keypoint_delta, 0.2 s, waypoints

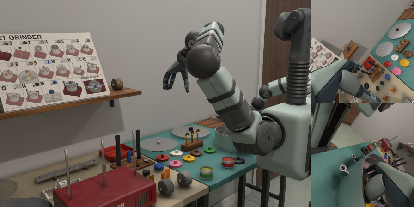R 469 537 1433, 0 100 -1, -69 -1 -73, 41, tips 12 3 105, 13 75 106, 5 38 53, -8 36 47. L 82 203 1114, 0 100 0, 64 0 -77, 81, tips 13 10 103, 18 -89 104, 3 -89 105, -11 -90 102. Base. Camera 573, -1 23 97, 100 2 0

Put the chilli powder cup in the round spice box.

R500499500497500497503501504t500500500i500500500m500498506r500499504 L500500500 B500500500
